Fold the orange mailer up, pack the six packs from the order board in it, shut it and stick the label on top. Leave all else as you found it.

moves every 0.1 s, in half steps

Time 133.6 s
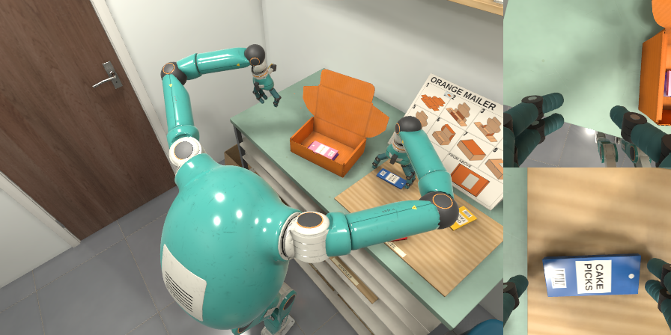C549 R601739432500600500570500429117t500432645i512566647m488566646e595682358 L493699509515598516575499434045t500531646i512469646m488469647e411651497

R500520500
hold
hold
R500500500t500510500i500491500m500490500
R500498500t500514500i500487500m500487500
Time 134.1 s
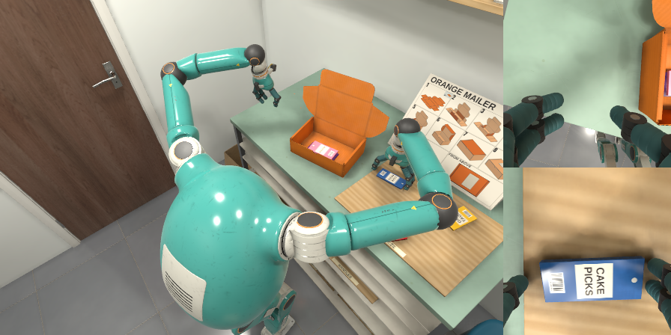C549 R601741432501600499570499429114t500434645i512566646m488565646e595683358 L493699509515598516575499434045t500531646i512469646m488469647e411651497

R500496500i500487500m500487500
Rt500507500i500487500m500486500
Rt500495501i500499501m500498501
Rt500497501i500499501m500498501
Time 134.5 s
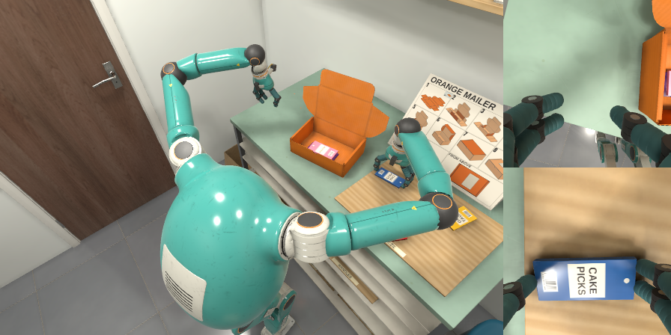C549 R601741432500600500570500429097t500440645i512554646m488554646e595683358 L493699509515598516575499434045t500531646i512469646m488469647e411651497

Rt500500501
R500502500t500504500i500495500m500495500
R500504500m500495500
R500506500i500495500m500495500
Rt500504500i500495500m500495500
R498500500t500504501
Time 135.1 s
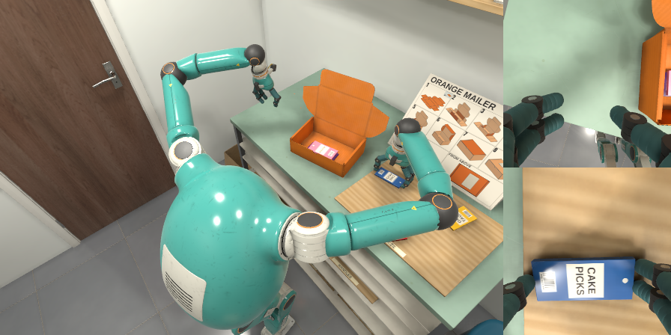C549 R601741432501600500570499429097t500440645i512554646m488553646e595683358 L493699509515598516575499434045t500531646i512469646m488469647e411651497

R498494500
R500482500
R500462500
R500448500
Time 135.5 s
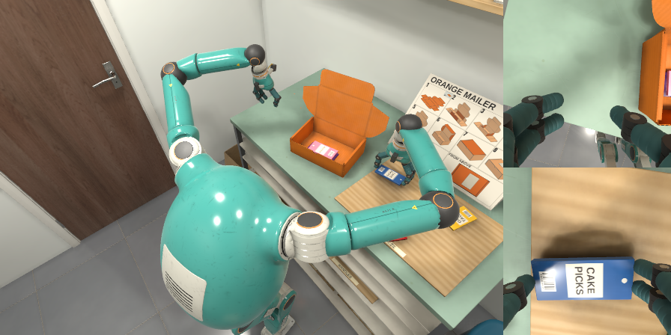C549 R601737432500600500570500429096t500439646i512553646m488552646e595681358 L493699509515598516575499434045t500531646i512469646m488469647e411651497

R500444500
R500450500
R500470500
R500490500
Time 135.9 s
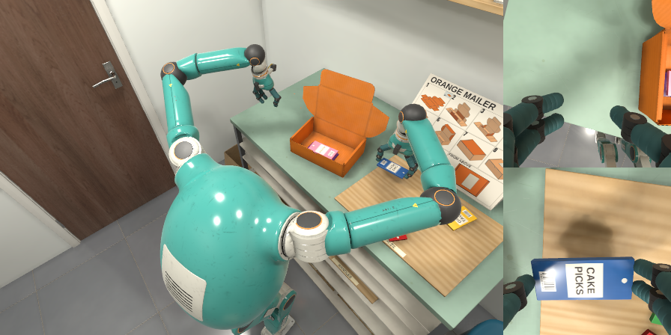C549 R601727432500600500570500429096t500439646i512553646m488552646e594677358 L493699509515598516575499434045t500531646i512469646m488469647e411651497

hold
hold
R493478505
R483458512
R462450529500498500500
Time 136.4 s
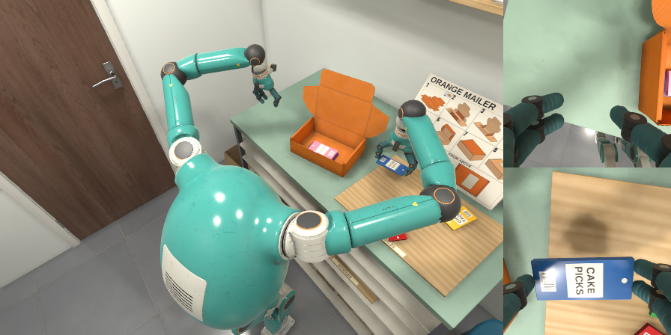C549 R599722433500600500570500429096t500439646i512553646m488552646e594675360 L493699509515598516575499434045t500531646i512469646m488469647e411651497

R441460544
R427476554500496500500e485486554
R421492557e482490559
R417500559500496502500
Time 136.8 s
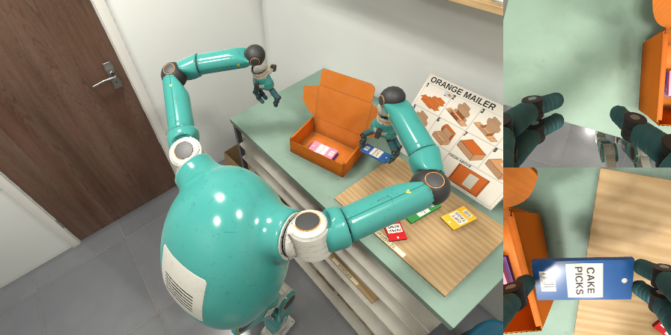C549 R587717442500600500572500430096t500439646i512553646m488552646e591673371 L493699509515598516575499434045t500531646i512469646m488469647e411652497

R417500559500496502500
R417502559500496500500
R417498561500496500500
R417500561
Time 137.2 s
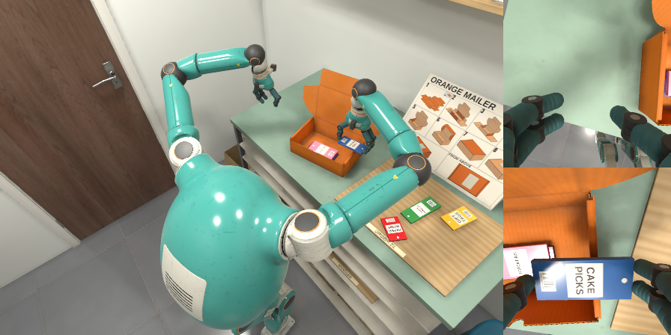C549 R569717455500600500574500432096t500439646i512553646m488552646e584673386 L493699509515598516575499434045t500531646i512469646m488469647e411652497

R419502559500496500500
R419504557
R423512555502496500500
R443538542t500505500i500496500m500495500
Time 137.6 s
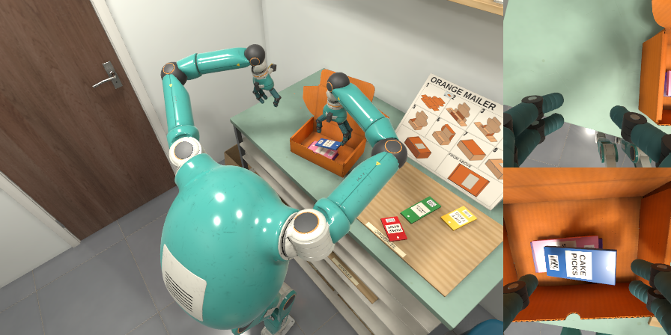C549 R550718470500600500576500434090t500442646i512550647m488549646e574673401 L493699509515598516575499434045t500531646i512469646m488469647e411651497

R467562525t500504500i500497500m500496500
R487574510t500503499i500497500
R496572503t500505499i500496500m500498500
R500556500t500505499
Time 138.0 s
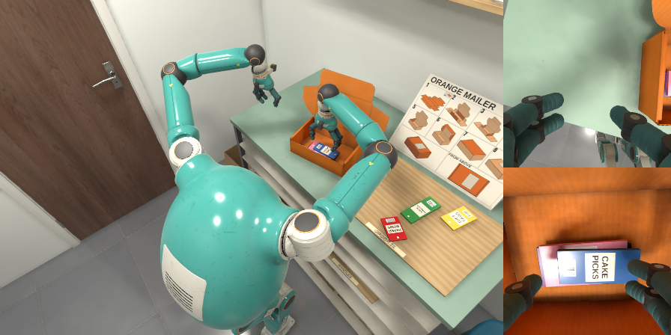C549 R545732473500600500576500435082t500447646i512547646m488546646e571680404 L493699509515598516575499434045t500531646i512469646m488469647e411652497

R500540500t500505500
R500522500t500505500
Rt500501500i500498500m500498500
Rt500502501i500496501m500496501
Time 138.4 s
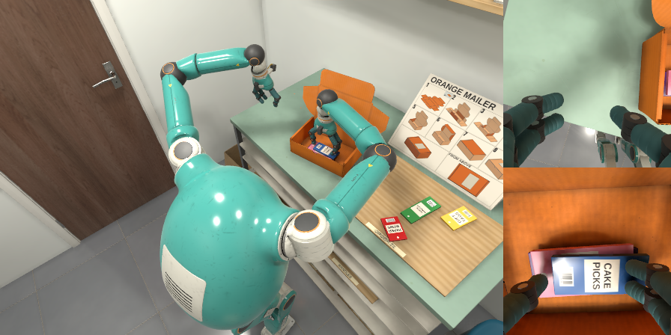C549 R545736473501600500576499435076t500453645i512545646m488545646e571682404 L493699509515598516575499434045t500531646i512469646m488469647e411651497

Rt500502500
R500508500i500497501m500497501
R498490500t500497500i500502501m500502501
R498464500t500488501i500512501m500512501
